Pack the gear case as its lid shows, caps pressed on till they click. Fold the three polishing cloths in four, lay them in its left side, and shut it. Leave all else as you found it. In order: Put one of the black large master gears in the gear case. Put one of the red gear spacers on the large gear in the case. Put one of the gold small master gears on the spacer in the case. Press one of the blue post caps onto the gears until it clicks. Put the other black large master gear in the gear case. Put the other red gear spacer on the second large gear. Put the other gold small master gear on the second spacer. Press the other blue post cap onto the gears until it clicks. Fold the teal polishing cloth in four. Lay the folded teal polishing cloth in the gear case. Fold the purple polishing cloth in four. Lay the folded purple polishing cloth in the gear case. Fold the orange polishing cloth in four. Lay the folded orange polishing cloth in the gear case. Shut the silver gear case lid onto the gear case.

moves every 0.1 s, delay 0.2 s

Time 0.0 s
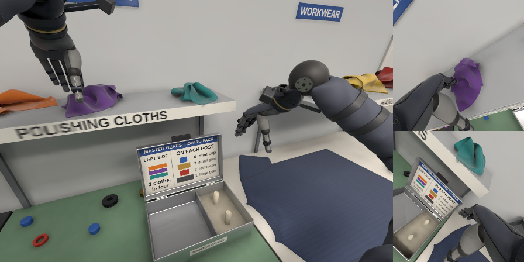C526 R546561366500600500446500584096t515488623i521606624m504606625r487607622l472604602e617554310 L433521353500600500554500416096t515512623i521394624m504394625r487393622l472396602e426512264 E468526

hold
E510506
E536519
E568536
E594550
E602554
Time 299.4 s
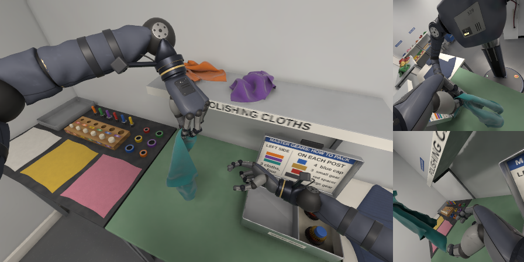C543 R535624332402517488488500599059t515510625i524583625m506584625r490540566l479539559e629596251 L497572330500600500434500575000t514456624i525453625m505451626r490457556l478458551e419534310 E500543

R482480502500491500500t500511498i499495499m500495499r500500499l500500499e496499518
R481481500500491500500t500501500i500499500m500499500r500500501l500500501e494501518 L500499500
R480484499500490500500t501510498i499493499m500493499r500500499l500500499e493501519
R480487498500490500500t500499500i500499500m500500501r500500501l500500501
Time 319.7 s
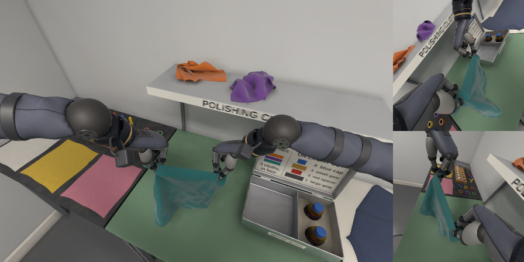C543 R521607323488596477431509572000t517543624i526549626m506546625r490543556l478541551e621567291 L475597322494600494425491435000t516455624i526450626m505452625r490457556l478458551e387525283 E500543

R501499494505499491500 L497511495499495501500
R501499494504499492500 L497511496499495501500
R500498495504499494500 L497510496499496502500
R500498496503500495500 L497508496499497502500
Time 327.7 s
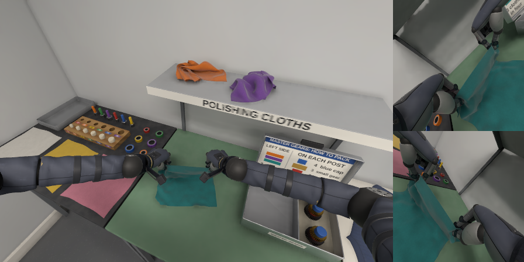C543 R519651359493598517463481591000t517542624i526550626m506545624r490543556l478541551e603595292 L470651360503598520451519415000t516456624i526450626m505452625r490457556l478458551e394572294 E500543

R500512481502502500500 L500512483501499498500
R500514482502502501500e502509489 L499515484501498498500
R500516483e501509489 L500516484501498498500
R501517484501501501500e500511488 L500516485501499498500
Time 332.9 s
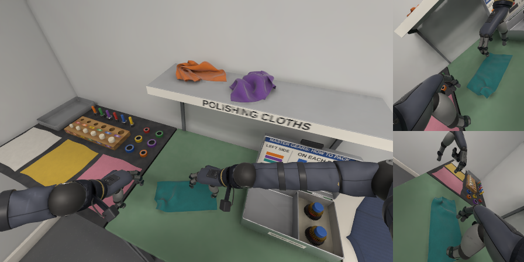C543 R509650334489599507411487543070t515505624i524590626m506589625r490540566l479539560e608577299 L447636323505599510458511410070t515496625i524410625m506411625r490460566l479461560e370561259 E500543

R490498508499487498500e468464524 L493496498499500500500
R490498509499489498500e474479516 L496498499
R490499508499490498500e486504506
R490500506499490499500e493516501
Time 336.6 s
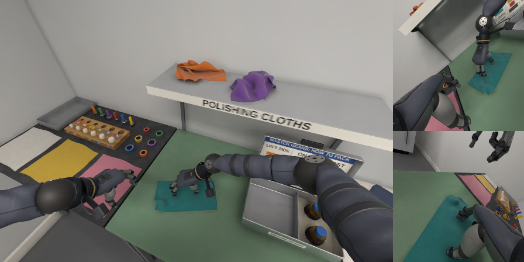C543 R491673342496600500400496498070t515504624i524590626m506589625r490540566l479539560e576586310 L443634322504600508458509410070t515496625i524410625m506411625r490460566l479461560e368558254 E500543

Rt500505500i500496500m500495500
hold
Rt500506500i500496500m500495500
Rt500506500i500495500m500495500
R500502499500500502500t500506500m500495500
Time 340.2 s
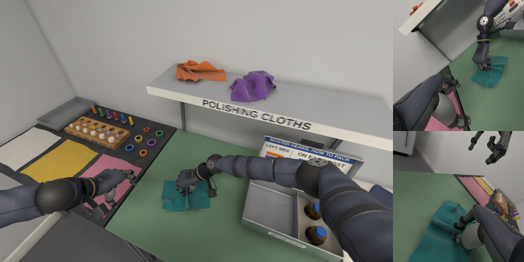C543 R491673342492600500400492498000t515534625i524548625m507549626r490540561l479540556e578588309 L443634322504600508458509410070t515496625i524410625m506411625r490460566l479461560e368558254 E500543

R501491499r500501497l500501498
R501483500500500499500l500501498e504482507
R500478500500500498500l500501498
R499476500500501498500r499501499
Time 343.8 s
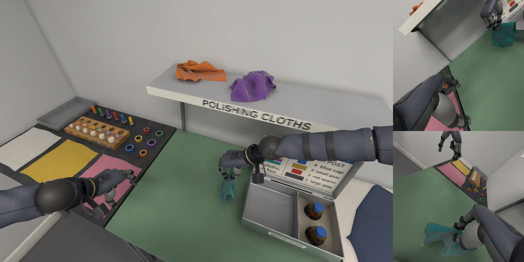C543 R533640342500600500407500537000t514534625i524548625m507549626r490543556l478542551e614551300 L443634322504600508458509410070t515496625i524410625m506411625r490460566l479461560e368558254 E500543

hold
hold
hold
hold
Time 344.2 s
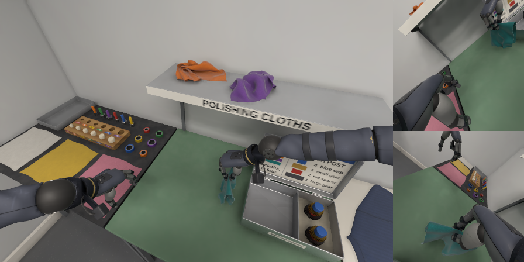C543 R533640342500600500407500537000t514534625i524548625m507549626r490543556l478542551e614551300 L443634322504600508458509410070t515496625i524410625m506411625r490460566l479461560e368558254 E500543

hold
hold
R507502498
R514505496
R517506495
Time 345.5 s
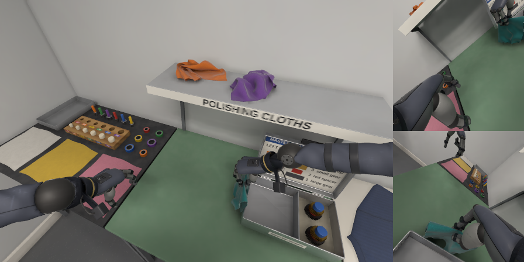C543 R547644338500600500407500537000t514534625i524548625m507549626r490543556l478542551e624553290 L443633322504600508458509410070t515496625i524410625m506411625r490460566l479461560e368558253 E500543

R518502492500500501500
R518503492500500501500
R518503493501500501500
R518504493501500502500
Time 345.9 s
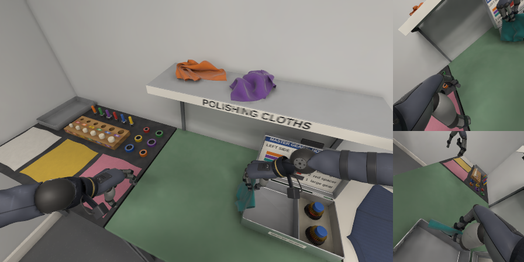C543 R555645335499600500407499537000t514534625i524548625m507549627r490543556l478542551e630556282 L443633322504600508458509410070t515496625i524410625m506411625r490460566l479461560e368558253 E500543

R518506492
R518508492500500501500
R517509494500500501500
R516511494500500502500
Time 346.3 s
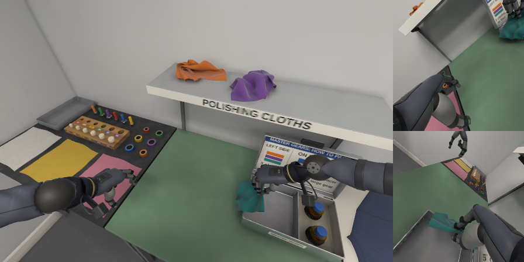C543 R564648331496600502407496537000t514534625i524548625m507549627r490543556l478542551e634558274 L443633322504600508458509410070t515496625i524410625m506411625r490460566l479461560e368558254 E500543

R515511493501500502500e503504491
R515512494
R514513494501500501500
R513515494501500502500
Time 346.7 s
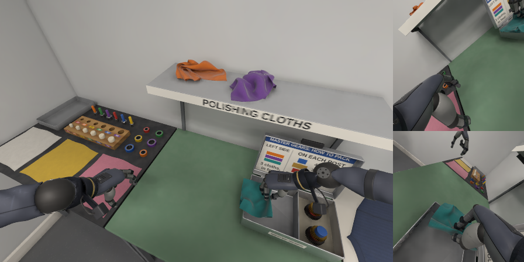C543 R570652328494600502407494537000t514534625i524548625m507549627r490543556l478542551e636561269 L443634322504600508458509410070t515496625i524410625m506411625r490460566l479461560e368558254 E500543

R512515495
R512516495500501501500
R511516495500500501500
R510515496
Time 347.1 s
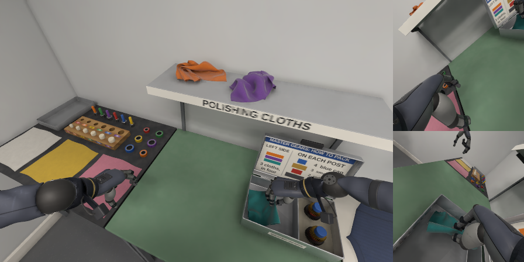C543 R577659326492600503407491537000t514534625i524548625m507549627r490543556l478542551e637564266 L443634322504600508458509410070t515496625i524410625m506411625r490460566l479461560e368558254 E500543

R508513497
R506511497
R505509498
R503505499
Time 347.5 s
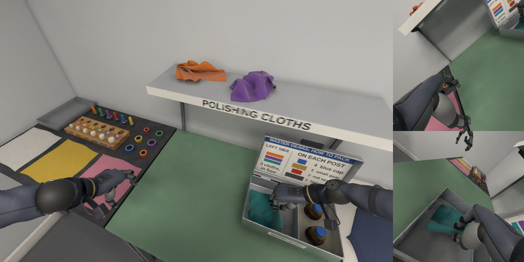C543 R581665324491599503408490537000t514534625i524548625m507549627r490543556l478542551e637568264 L443634322504600508458509410070t515496625i524410625m506411625r490460566l479461560e368558254 E500543

hold
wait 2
Rt504528489i496489495m497488492
Rt502508497i501508502m499507499r500500503l500499501
Rt501482500i503533503m501530500r500499504l501498505
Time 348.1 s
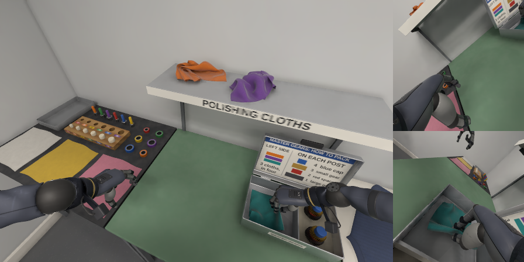C543 R582668324491600503407490537000t514534625i524548625m507549627r490543556l478542551e637569264 L443634322504600508458509410070t515496625i524410625m506411625r490460566l479461560e368558254 E500543

Rt501470500i502535501m500534500r500498508l501498508
Rt500468500i500527498m498526499
Rt500483499i499515497m498516498r500499504
Rm499508499r500500502
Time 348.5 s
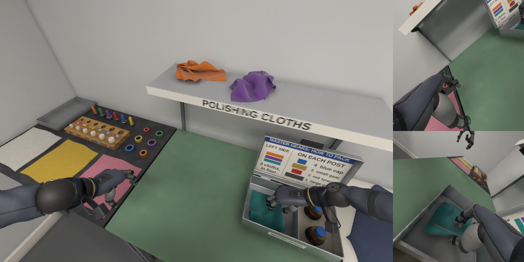C543 R582668323491600503408490537038t515521625i525574628m508574627r490542561l479540556e637569264 L443634322504600508458509410070t515496625i524410625m506411625r490460566l479461560e368558254 E500543

hold
Rr500500501
hold
hold
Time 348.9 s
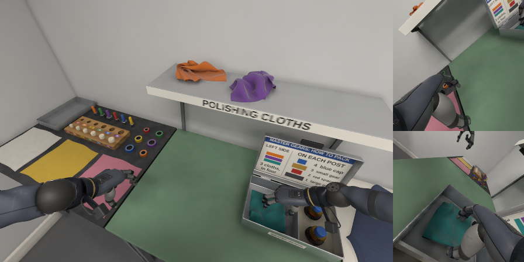C543 R582668324491600503408490537070t515504624i524589625m507589625r490541565l479539559e637569264 L443634322504600508458509410070t515496625i524410625m506411625r490460566l479461560e368558254 E500543

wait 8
R500499500
hold
R500499500
R500499500
R500499500
R500499500
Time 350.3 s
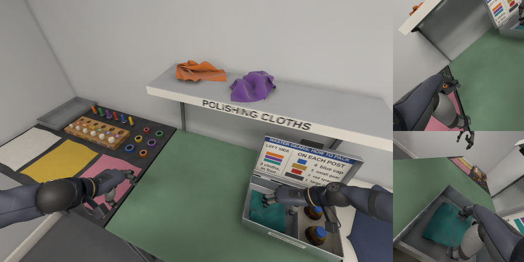C543 R582668324491600503408490537070t515504624i524589625m507589625r490541566l479539559e637569264 L443634322504600508458509410070t515496625i524410625m506411625r490460566l479461560e368558254 E500543

R500498500
R500498500
R500498500
R500498500
R500497500
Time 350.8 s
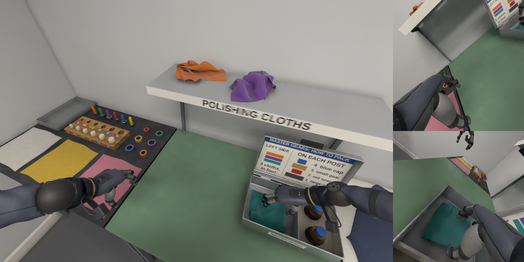C543 R582667324491600503407490537070t515504624i524589625m507589625r490541566l479539559e637569264 L443634322504600508458509410070t515496625i524410625m506411625r490460566l479461560e368558254 E500543

R500496500
R501494499
R501490499
R500486499
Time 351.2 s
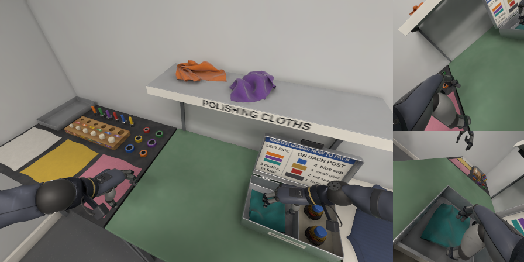C543 R582666324491600503408490537070t515504624i524589625m507589625r490541566l479539559e637568264 L443634322504600508458509410070t515496625i524410625m506411625r490460566l479461560e368558254 E500543

R499481499
R498477498
R496475498500502500500
R494475497500504500500
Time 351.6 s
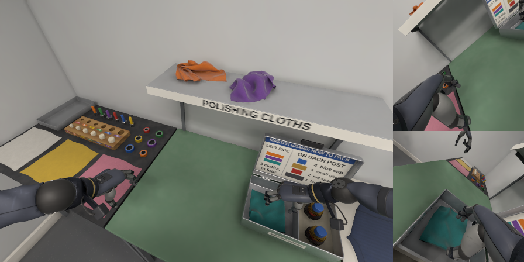C543 R582661323491600503407490537070t515504624i524589625m507589625r490541566l479539559e639565261 L443634322504600508458509410070t515496625i524410625m506411625r490460566l479461560e368558254 E500543

R489475495500505500500e504486491
R484475494500506500500
R480475493500506500500
R478477492499506500500
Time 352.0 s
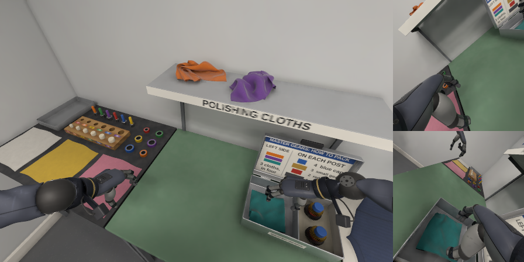C543 R580650322491600504409490540070t515504624i524589625m507589625r490541566l479539559e641559257 L443634322504600508458509410070t515496625i524410625m506411625r490460566l479461560e368558254 E500543

R477477493499506500500
R477477494500506500500
R479477494500507500500
R480477495499508500500
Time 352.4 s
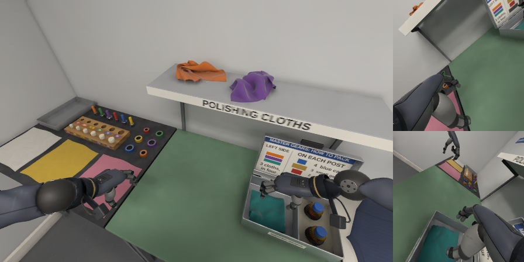C543 R572640319492600504413491548070t515504624i524589625m507589625r490541566l479539559e642556253 L443634322504600508458509410070t515496625i524410625m506411625r490460566l479461560e368558254 E500543

R480477495499509500500
R480478495500509500500
R481478496500508500500
R482480497500507500500
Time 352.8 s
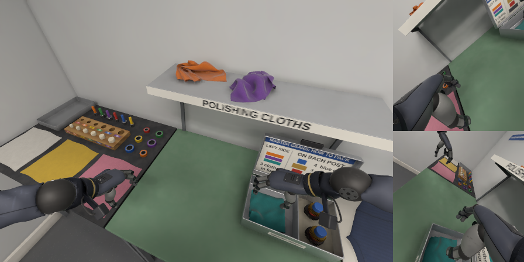C543 R561628316493600505420491559070t515504624i524589625m507589625r490541566l479539559e642555253 L443634322504600508458509410070t515496625i524410625m506411625r490460566l479461560e368558254 E500543

R484483498500507500500
R486485498500506500500
R488486498500505500500
R489489498500504500500
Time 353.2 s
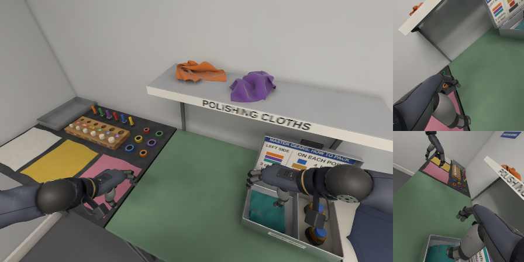C543 R553619315494600506427491568070t515504624i524589625m507589625r490541566l479539559e641554256 L443634322504600508458509410070t515496625i524410625m506411625r490460566l479461560e368558254 E500543

R492492498500503500500
R496496499
R499499500
hold
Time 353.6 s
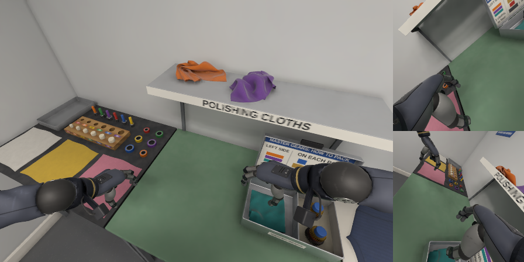C543 R549615314494600507431491572070t515504624i524589625m507589625r490541566l479539559e640554259 L443634322504600508458509410070t515496625i524410625m506411625r490460566l479461560e368558254 E500543

hold
L501492502500501501500t500493500i500509500m500508500
L502483504500502501500t500489500i500513500m500512500
L503476505499503500500t500489500i500512500m500512500
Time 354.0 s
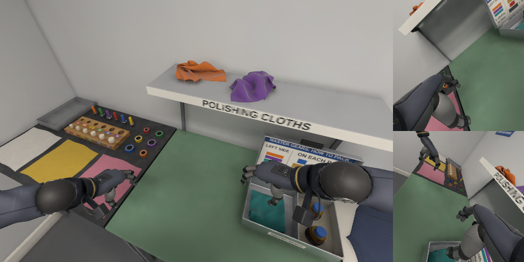C543 R549614314494600507432491573070t515504624i524589625m507589625r490541566l479539559e640554260 L443634322504600508458509410070t515496625i524411625m506411625r490460566l479461560e368558254 E500543

L504473506499504500500t500492500i500505500m500505500
L507467508499504501500t500498500i500503500m500503500
L509463508499505501500t500498500i500501500
L511460509499506501500t500498500i500502500m500502500
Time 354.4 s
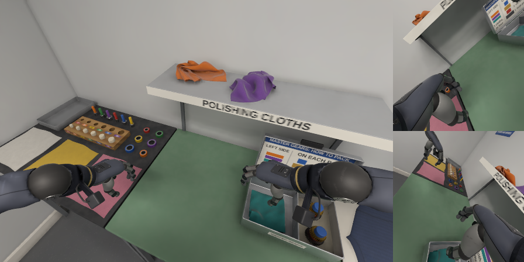C543 R549614314494600507432491573070t515504624i524589625m507589625r490541566l479539559e640554260 L444625324504600507454508412046t515484625i524423625m506423625r490460566l479461560e368556254 E500543

L512458511499506501500t501489498i500506499m500506499r500500497l500500498
Re501500500 L513457511499507500500t500496499i500501500m500501500r500500499l500501500e505485516
L514457510499508500500t500501500i500498500m500499500r500500501
L516456510500508500500l500500501
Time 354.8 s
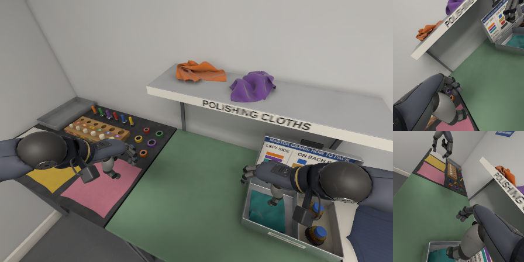C543 R549614314494600507432491573070t515504624i524589625m507589625r490541566l479539559e640554260 L448607328503600505447506416039t515480624i524426625m506426625r490460566l479461559e369552258 E500543

L519456509500508500500r500500501
L521455509500509500500
L523456509500509500500t500501500
L526458509500509500500e518478527
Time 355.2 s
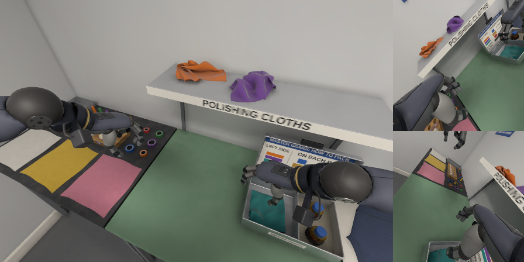C543 R549614314494600507432491573070t515504624i524589625m507589625r490541566l479539559e640554260 L457585333503600504435506424041t515481624i524425625m506425625r490460566l478461560e372545266 E500543

L528460509500509500500
L528465509500509500500
L529470510500509500500
L531476511500509500500
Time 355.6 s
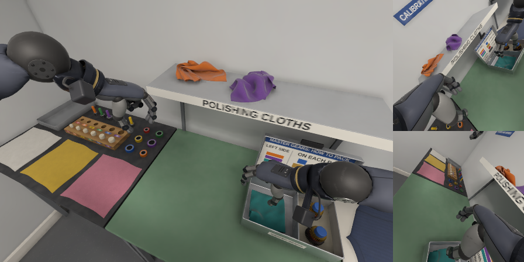C543 R549614314494600507432491573070t515504624i524589625m507589625r490541566l479539559e640554260 L468567337504600504425505434042t515481624i524424625m506425625r490460566l478461560e379536278 E500543

L533482512500509500500
L536486512500509499500
L539486513500509499500e532489525
L543488514501509499500e536488525
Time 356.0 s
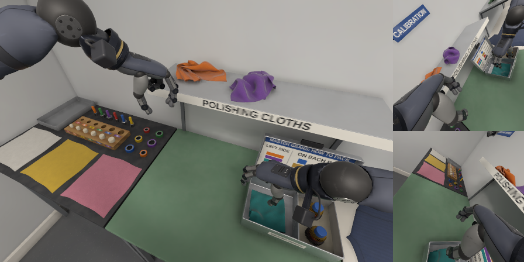C543 R549614314494600507432491573070t515504624i524589625m507589625r490541566l479539559e640554260 L480558341504600503418505443042t515481624i524424625m506425625r490460566l478461560e390531290 E500543

L545489515501509499500
L546490516500509500500
L546492517500509500500
L544493518501508499500
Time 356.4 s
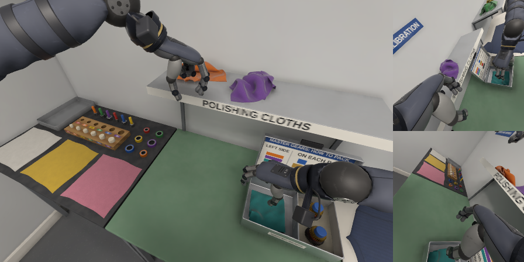C543 R549614314494600507432491573070t515504624i524589625m507589625r490541566l479539559e640554260 L501552348505600502410506457042t515482624i524424625m506425625r490460566l478461560e406527302 E500543

L540496519501508499500e544499515
L535498519501507499500
L531500519501505499500
L526504519
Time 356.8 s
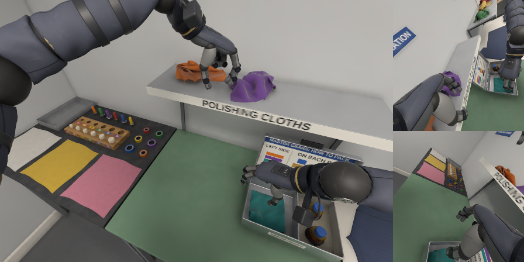C543 R549614314494600507432491573070t515504624i524589625m507589625r490541566l479539559e640554260 L520550357506600501405506469042t515482624i524424625m506425625r490460566l478461560e426526311 E500543

L523508518
L520510517
L517511516
L514511514
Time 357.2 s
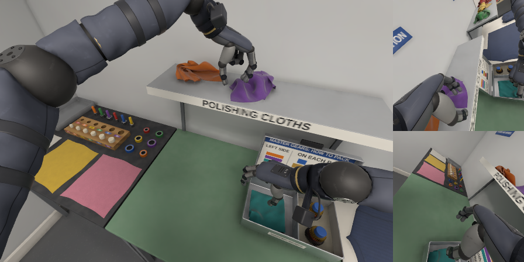C543 R549614314494600507432491573070t515504624i524589625m507589625r490541566l479539559e640554260 L532552365507600501404507473042t515482624i524424625m506425625r490460566l478461560e442528314 E500543

L512510513
L510508511
L508506508
L504504505
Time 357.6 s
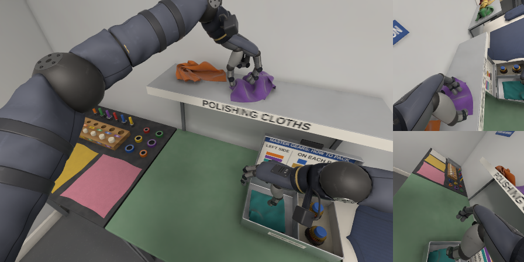C543 R549614314494600507432491573070t515504624i524589625m507589625r490541566l479539559e640554260 L538557371507600501404507472042t515482624i524424625m506425625r490460566l478461560e453531315 E500543

hold
hold
hold
hold
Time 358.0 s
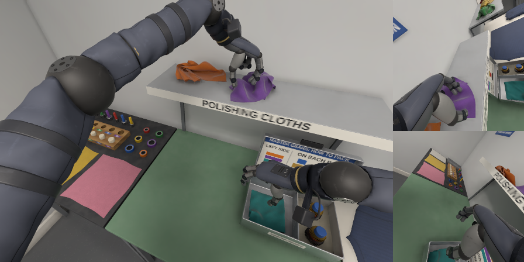C543 R549614314494600507432491573070t515504624i524589625m507589625r490541566l479539559e640554260 L539558373507600502404507472042t515482624i524424625m506425625r490460566l478461560e457532315 E500543

L501501500500502500500
L502503500500504500500t500494499i500502500m500502500r500500499l500500499
L502505500500505500500t500499500m500501500l501500500
L502506500500505500500t500493499i500503500m500503499l501500499
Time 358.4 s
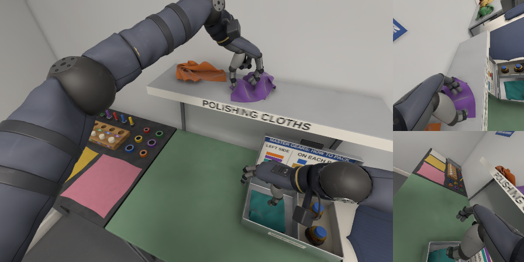C543 R549614314494600507432491573070t515504624i524589625m507589625r490541566l479539559e640554260 L539558373507600502404507473042t515482624i524424625m506425625r490460566l478461560e458532315 E500543

L501507500500505500500t500502500i500500501m500500501l501500500
L501508500500505500500r500500501
L501509500500504500500m500499501l500500501
L500509500500503500500
